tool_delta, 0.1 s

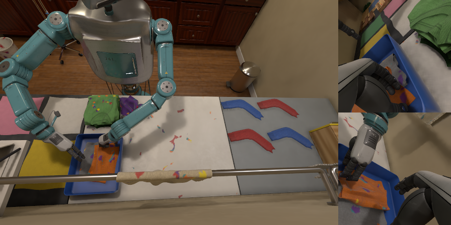R -392 766 157, 7 97 -21, 83 -17 -53, 96, tips 15 -12 123, 22 105 124, 4 106 125. L -252 864 225, 8 100 -5, 98 -7 20, 29, tips 15 -25 124, 21 -69 125, 4 -68 125. Base. Camera 905, 8 89 45, 100 -9 0

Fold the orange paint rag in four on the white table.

R500500500t500500500i501500500m500500500 L501498512506501499501t500500500i500500500m500500500 B500500500
